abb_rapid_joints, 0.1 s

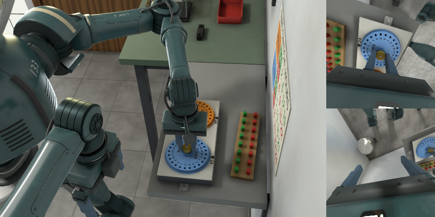R joints 101 34 -79 119 -73 100 -92, 344 -92 247, 0 0 -100, 0 100 0, 110. L joints 79 48 -88 112 -99 87 -13, 416 183 73, 0 0 -100, -98 -22 0, 26. Torso joints 415. Base. Camera 653 -405 885, -31 62 -72, 93 36 -9
T_ROB_R: MoveAbsJ [101.5,33.8,-79.3,119.1,-73.2,100.0,-92.4], vmax, fine, tool0;
T_ROB_R: g_MoveTo 110.0;
T_ROB_L: MoveAbsJ [79.0,47.6,-87.8,112.2,-99.1,87.5,-12.6], vmax, fine, tool0;
T_ROB_L: g_MoveTo 25.6;
Set_torso [415.1];
Set_base [0.0,0.0,0.0];

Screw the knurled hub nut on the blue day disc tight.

T_ROB_L: MoveAbsJ [79.5,47.7,-88.5,112.3,-99.0,87.1,-39.4], vmax, fine, tool0;
T_ROB_L: g_MoveTo 13.4;
Set_base [-0.1,0.0,0.0];
